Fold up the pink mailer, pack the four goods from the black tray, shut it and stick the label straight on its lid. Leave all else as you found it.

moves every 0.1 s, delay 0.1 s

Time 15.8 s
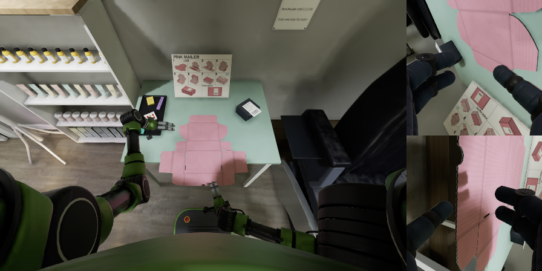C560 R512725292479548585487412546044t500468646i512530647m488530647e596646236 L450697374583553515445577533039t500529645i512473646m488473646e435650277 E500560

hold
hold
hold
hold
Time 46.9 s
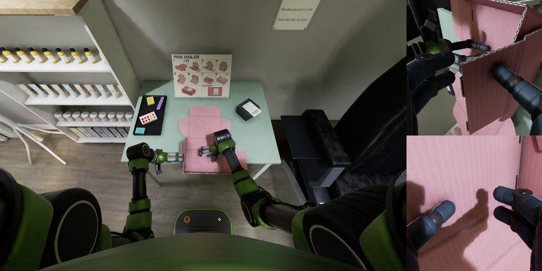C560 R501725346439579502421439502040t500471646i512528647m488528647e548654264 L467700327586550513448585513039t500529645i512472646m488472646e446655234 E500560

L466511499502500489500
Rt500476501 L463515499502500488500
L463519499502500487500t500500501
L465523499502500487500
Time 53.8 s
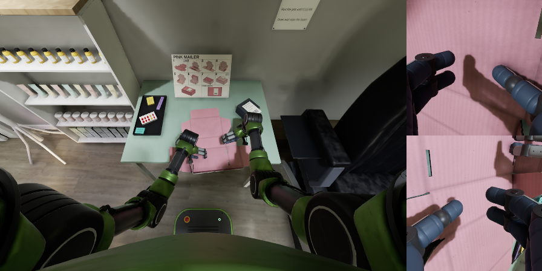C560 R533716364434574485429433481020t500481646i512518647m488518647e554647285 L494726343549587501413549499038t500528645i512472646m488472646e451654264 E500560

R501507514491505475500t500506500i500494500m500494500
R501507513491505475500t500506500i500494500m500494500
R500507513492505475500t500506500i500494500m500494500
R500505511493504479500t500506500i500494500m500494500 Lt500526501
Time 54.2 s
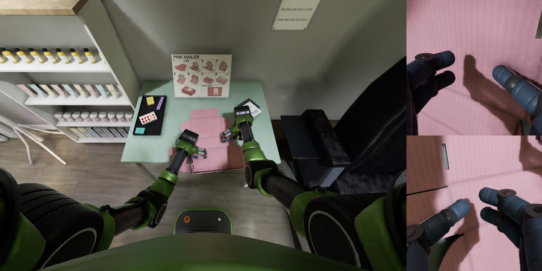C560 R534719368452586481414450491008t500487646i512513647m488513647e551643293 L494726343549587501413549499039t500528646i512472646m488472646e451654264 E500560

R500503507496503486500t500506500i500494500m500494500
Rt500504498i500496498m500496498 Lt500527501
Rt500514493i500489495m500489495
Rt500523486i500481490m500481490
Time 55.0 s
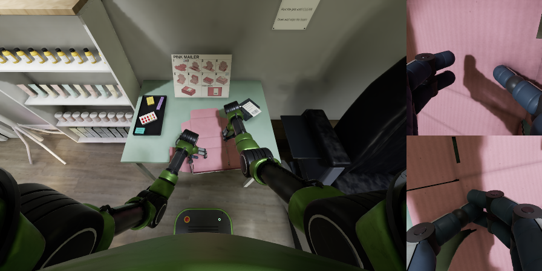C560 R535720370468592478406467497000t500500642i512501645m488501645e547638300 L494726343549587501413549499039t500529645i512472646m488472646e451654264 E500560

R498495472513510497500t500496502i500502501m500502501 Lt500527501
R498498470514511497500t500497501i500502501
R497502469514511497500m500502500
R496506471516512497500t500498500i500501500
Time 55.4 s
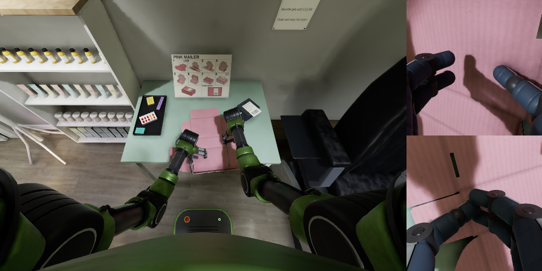C560 R535719363470595492405470502000t500497643i512504646m488503646e548648284 L494726343549587501413549499040t500529645i512472646m488472646e451654264 E500560

R496510474519515498500m500501500
R495511477522517498500i500501500
R495512481522517499500
R496511485518514500500 L498504498
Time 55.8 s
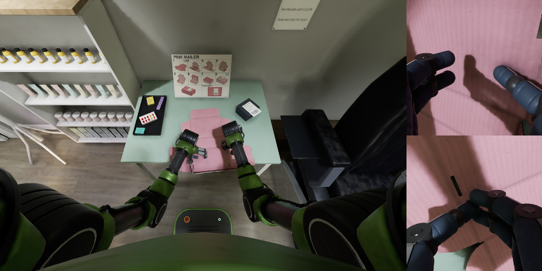C560 R534721355473595516405471511000t500497643i512504646m488504645e549654265 L494726343549587501413549499040t500529645i512472646m488472646e451654264 E500560

R497509489 L498495498
R498507493506504500500 L494488497500500498500
L488483493502499496500t500522501
L480478488504497492500t500514500
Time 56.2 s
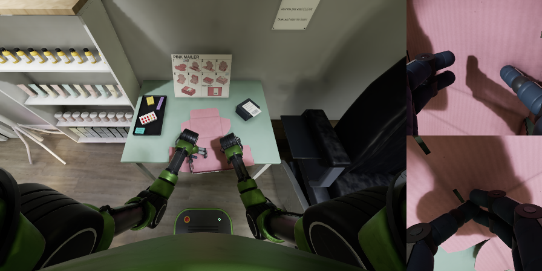C560 R533724351476591533407469518000t500497643i512504646m488504645e551656254 L494724343550587501413550499051t500540647i512472646m488472646e450654263 E500560

L472471483506496488500t500503500
L464464479507495485500t500484500
Rm500501501 L457460477508494482500t500478499
Ri500502501 L452458475509493479500t500480498
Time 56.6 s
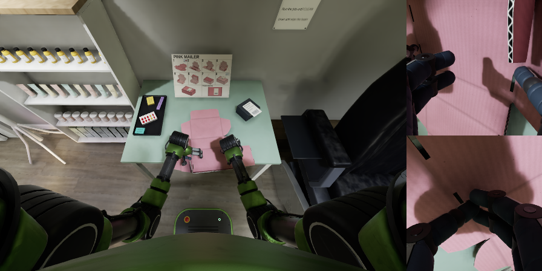C560 R533725350477591534406469518000t500497643i512504646m488504645e552656252 L487716338558581507419559499060t500549647i512472646m488472646e446656251 E500560

L448458475510492478500
L446461474510490476500
Rm500501500 L444464474510489475500
Ri500501500 L444471473510488474500
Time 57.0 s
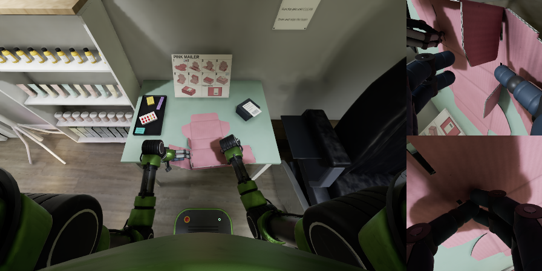C560 R533725351477591534406469518000t500496643i512505646m488504646e552656252 L469702330576561522437578499040t500530645i512472646m488472646e446655230 E500560

L447480474509487474500
L454492476509486474500
L461503478507486476500
L470515479506486477500
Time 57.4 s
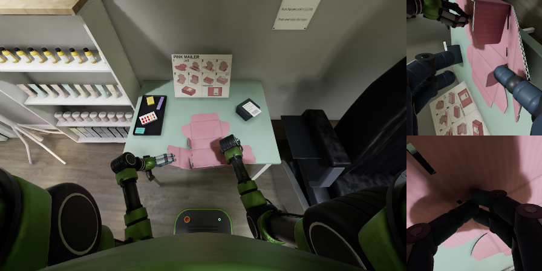C560 R533725351477591534406469518000t500496643i512505646m488504646e552656253 L455695324585539536459591500040t500530645i512472646m488472646e453654226 E500560

L476526479506486479500
L484539478505485480500
Ri500499500 L492551478505485481500
L500559479504485482500
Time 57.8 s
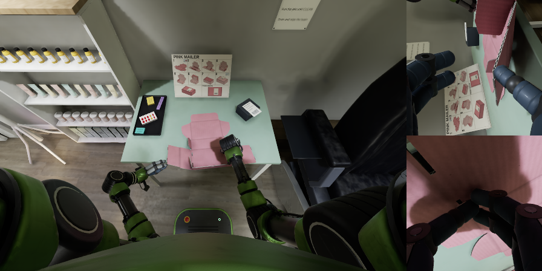C560 R533725351477591534406469518000t500496643i512505646m488504646e552656252 L446702317585515551482598501040t500530645i512472646m488472646e459653228 E500560

L506562481503486485500
L510558483502488488500
L511551486501490491500
L510538489500493494500
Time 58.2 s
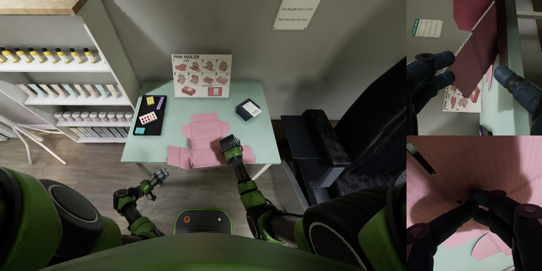C560 R533725351477591534406469518000t500496643i512504646m488505646e552656253 L447720312577497563500600505040t500530645i512472646m488472646e459654233 E500560

L506523493
L503510496500498499500
Rt500500501m500499500
hold
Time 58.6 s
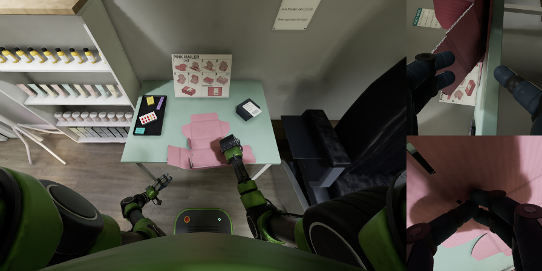C560 R533725351477591534406470518000t500496643i512504646m488505646e552656252 L449729310573492568506600505040t500530645i512472646m488472646e457655235 E500560

Ri500499500
hold
hold
hold
L500500498
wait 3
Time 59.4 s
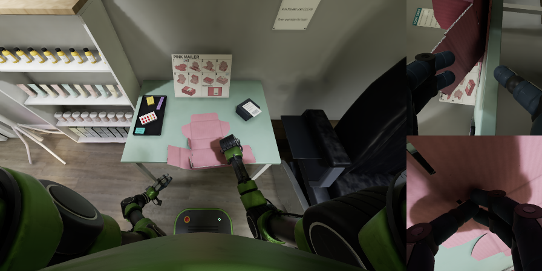C560 R533725351477591534406469518000t500496644i512504646m488504646e552656252 L449730309573492568506600505040t500530645i512472646m488472646e457655235 E500560

R500503499 L493487500498502503500
R499507499 L488473502496505506500
R498510499 L484459505494507510500
R498511498t500501500 L485451509492510513500
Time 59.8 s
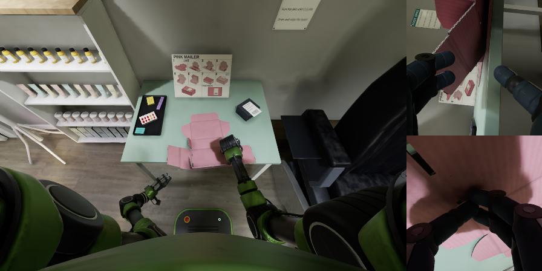C560 R533726351477591534406469518000t500496644i512504646m488504646e552656253 L447727310574495567503600503040t500530645i512472646m488472646e458654234 E500560

R498512498i500498499 L490449515491511515500
R498511499 L496450520490512517500
R499508499 L506455525490513518500
Ri500499500 L514460529491513519500
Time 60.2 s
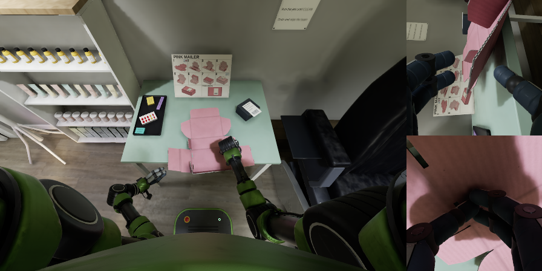C560 R532729351477591534406469518000t500496644i512504645m488504646e552656254 L444710315581517556485599493040t500530645i512472646m488472646e459653229 E500560

L525468532491513520500
L535476534491513521500
L545485534491513522500
L553493534491513523500
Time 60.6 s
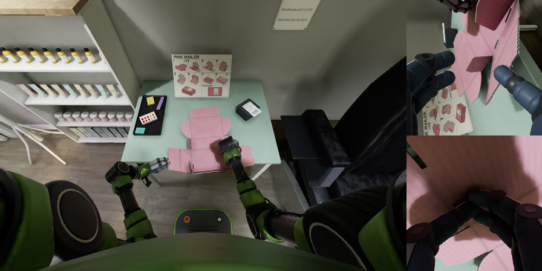C560 R532729351476591534407469518000t500496644i512504645m488504646e552656254 L452701324582541541462591486040t500530645i512472646m488472646e451654229 E500560

Rt500500499 L559501532492512522500
L563509529492511521500
Ri500500501 L565516526493510520500
L565521523494509519500
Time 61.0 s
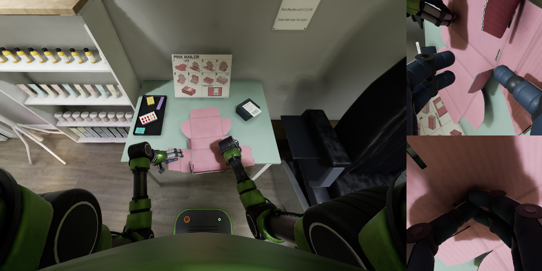C560 R532729351476591534407469518000t500496643i512504645m488504646e552656254 L467702333575561527441579484040t500530645i512472646m488472646e445656235 E500560

Rt500500501 L564526520494508518500
Rm500499499 L562530518495507517500
L558532515495506516500
L553532512495506514500
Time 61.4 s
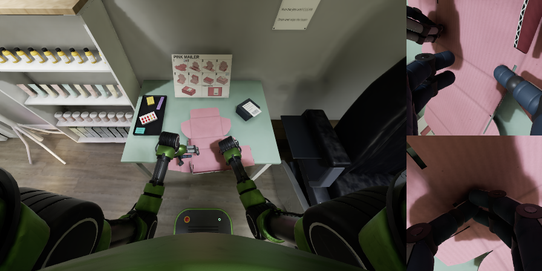C560 R532729351476591534407469518000t500496644i512504645m488504646e552656254 L489712340561578515424563485040t500530645i512472646m488472646e446656254 E500560

L544529508496505512500
Rm500498500 L534526506497503509500
L522522503498502506500
L512519501
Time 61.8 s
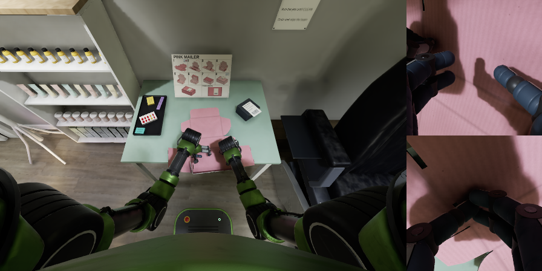C560 R532729351476591534407469518000t500496644i512504645m488504646e551656254 L501720343552585508416553487040t500530645i512472646m488472646e452654263 E500560

L505517500
L502515500
R498506497500501500500t500511494i500491497m500490495 L499511500
R496506496t500522486i500483492m500481490 L496507499500501500500
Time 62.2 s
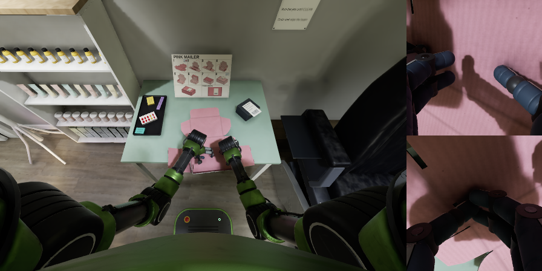C560 R532729351476591534407469518000t500496644i512504645m488504646e552656254 L504726344550586507414550487038t500528645i512472646m488472646e454653266 E500560

R492506494500502500500t500527481i500478488m500477486 L492505498500503500500
R489505491499504499500t500525482 L488504497500504500500t500505502
R485505488499505499500t500522484 L484503497500505500500t500507503
R482505487499506499500t500521485i500483491m500482488 L480502496500506500500t500510503
